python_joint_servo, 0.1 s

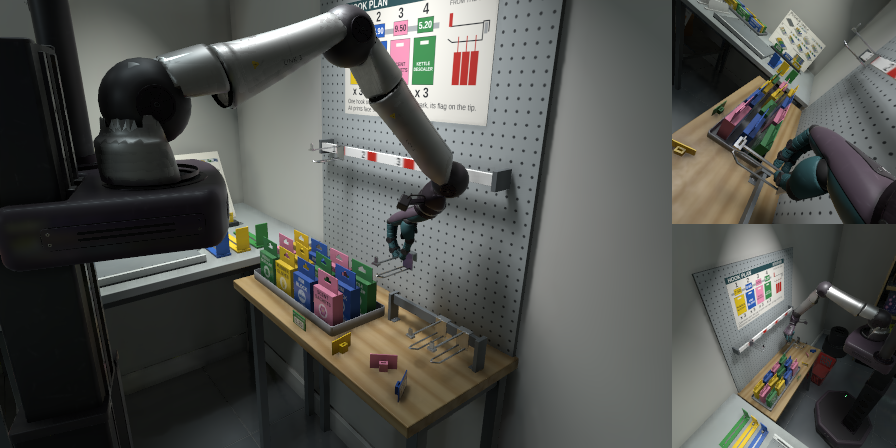R joints -14 74 -11 67 60 62 -136, 575 195 209, 1 5 -100, -27 96 5, 0, tips 15 38 124, 23 54 125, 7 54 125, -10 43 56, -22 42 51. Torso joints 912. Base. Camera 84 -668 606, 34 89 -31, 93 -36 0
arm.servo_j([-0.245, 1.284, -0.184, 1.167, 1.052, 1.075, -2.379])
arm.gripper.move(0.000)
arm.move_thumb(0.015, 0.038, 0.124)
arm.move_index(0.023, 0.054, 0.125)
arm.move_middle(0.007, 0.054, 0.125)
arm.move_ring(-0.010, 0.043, 0.056)
arm.move_little(-0.022, 0.042, 0.051)
torso.move(0.912)
base.move(0.000, 0.000, 0.000)

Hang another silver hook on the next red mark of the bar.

arm.servo_j([-0.332, 1.150, -0.191, 1.246, 1.051, 1.076, -2.285])
arm.move_thumb(0.015, 0.046, 0.121)
arm.move_index(0.022, 0.050, 0.124)
arm.move_middle(0.006, 0.050, 0.123)
arm.move_ring(-0.010, 0.044, 0.056)
arm.move_little(-0.021, 0.041, 0.051)
